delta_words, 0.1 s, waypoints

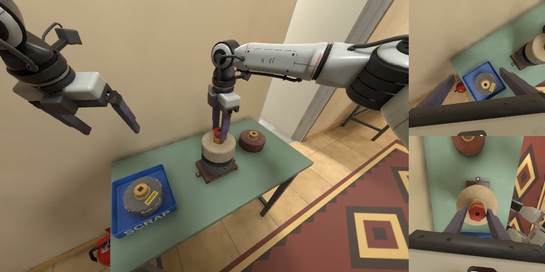R 57 331 404, 0 100 0, 37 0 -93, 55. L -263 236 303, -3 93 36, 100 1 6, 127. Base. Head -7 41. Camera 554, 0 66 75, 100 0 0

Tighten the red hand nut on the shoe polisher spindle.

R right 0 ccw 53 L up 1 away 1 tipaway 0 B500500500 E499500
